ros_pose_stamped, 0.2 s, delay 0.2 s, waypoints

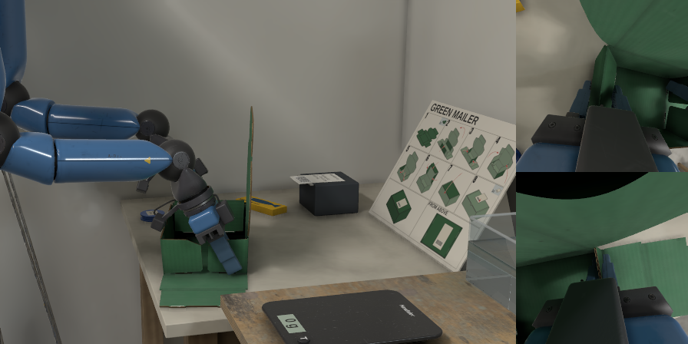R 507 -127 870, 46 -5 -89, -11 -99 0, 7. L 482 99 902, 55 -23 -80, -11 -97 20, 41. Base. Camera 398 -1513 1379, 11 97 -23, 99 -11 0
right_pose: {position: {x: 0.5072, y: -0.1271, z: 0.8704}, orientation: {x: 0.970, y: -0.053, z: 0.237, w: 0.013}}
right_gripper: {position: 0.0066}
left_pose: {position: {x: 0.4821, y: 0.0989, z: 0.9025}, orientation: {x: 0.950, y: -0.021, z: 0.292, w: 0.112}}
left_gripper: {position: 0.0409}
base: {forward: 0.0000, left: 0.0000, turn_left: 0.000}

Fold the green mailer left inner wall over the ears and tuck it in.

right_pose: {position: {x: 0.5067, y: -0.1277, z: 0.8623}, orientation: {x: 0.973, y: -0.054, z: 0.223, w: 0.013}}
right_gripper: {position: 0.0000}
left_pose: {position: {x: 0.4923, y: 0.0998, z: 0.8827}, orientation: {x: 0.953, y: -0.051, z: 0.297, w: 0.016}}
left_gripper: {position: 0.0279}
base: {forward: 0.0000, left: -0.0001, turn_left: 0.000}
